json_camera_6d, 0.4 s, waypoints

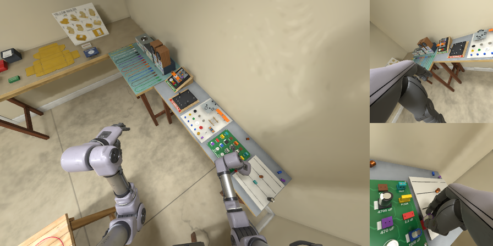R 355 286 808, 0 44 90, 97 22 -11, 8, tips 15 36 124, 22 59 126, 5 57 125, -12 42 57, -28 39 52. L -290 81 579, -7 38 92, -5 92 -38, 96, tips 15 12 123, 26 -105 124, 5 -106 125, -16 -106 122, -40 -102 103. Base. Head -6 64. Camera 930, 0 -43 -90
{"right": {"position": [0.355, 0.286, 0.808], "rotation": [0.244, -0.873, 0.422, 0.970, 0.219, -0.106], "gripper": 0.008, "thumb": [0.015, 0.036, 0.124], "index": [0.022, 0.059, 0.126], "middle": [0.005, 0.057, 0.125], "ring": [-0.012, 0.042, 0.057], "little": [-0.028, 0.039, 0.052]}, "left": {"position": [-0.290, 0.081, 0.579], "rotation": [0.996, 0.077, 0.043, -0.055, 0.922, -0.383], "gripper": 0.096, "thumb": [0.015, 0.012, 0.123], "index": [0.026, -0.105, 0.124], "middle": [0.005, -0.106, 0.125], "ring": [-0.016, -0.106, 0.122], "little": [-0.040, -0.102, 0.103]}, "base": [0.000, 0.000, 0.000], "head": [-0.099, 1.122]}

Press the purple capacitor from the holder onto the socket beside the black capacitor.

{"right": {"position": [0.341, 0.230, 0.838], "rotation": [0.250, -0.872, 0.422, 0.968, 0.225, -0.109], "gripper": 0.000, "thumb": [0.017, 0.052, 0.119], "index": [0.021, 0.050, 0.122], "middle": [0.005, 0.049, 0.121], "ring": [-0.012, 0.043, 0.056], "little": [-0.027, 0.040, 0.051]}, "left": {"position": [-0.290, 0.081, 0.579], "rotation": [0.996, 0.076, 0.042, -0.055, 0.922, -0.383], "gripper": 0.096, "thumb": [0.015, 0.012, 0.123], "index": [0.026, -0.105, 0.124], "middle": [0.005, -0.106, 0.125], "ring": [-0.016, -0.106, 0.122], "little": [-0.040, -0.102, 0.103]}, "base": [0.000, 0.000, 0.000], "head": [-0.099, 1.122]}
